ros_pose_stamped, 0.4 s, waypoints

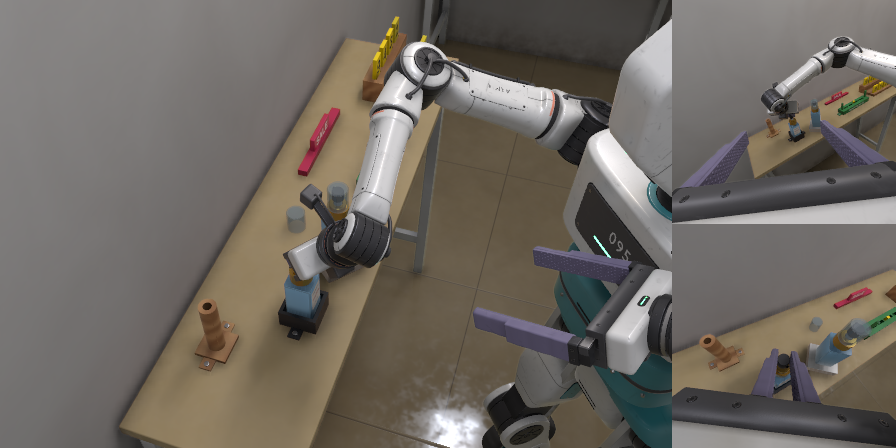R 546 -252 175, 20 -62 -76, -95 -30 -1, 21. L 353 65 411, 52 -76 -39, -85 -52 -12, 128. Camera 701 483 1088, -19 -64 -75, -95 30 -1
right_pose: {position: {x: 0.5464, y: -0.2522, z: 0.1753}, orientation: {x: 0.756, y: -0.555, z: 0.282, w: 0.200}}
right_gripper: {position: 0.0208}
left_pose: {position: {x: 0.3528, y: 0.0654, z: 0.4107}, orientation: {x: 0.710, y: -0.435, z: 0.505, w: 0.228}}
left_gripper: {position: 0.1280}

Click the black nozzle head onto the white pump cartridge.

right_pose: {position: {x: 0.5463, y: -0.2533, z: 0.1664}, orientation: {x: 0.763, y: -0.553, z: 0.270, w: 0.200}}
right_gripper: {position: 0.0148}
left_pose: {position: {x: 0.3559, y: 0.0643, z: 0.4107}, orientation: {x: 0.711, y: -0.434, z: 0.504, w: 0.228}}
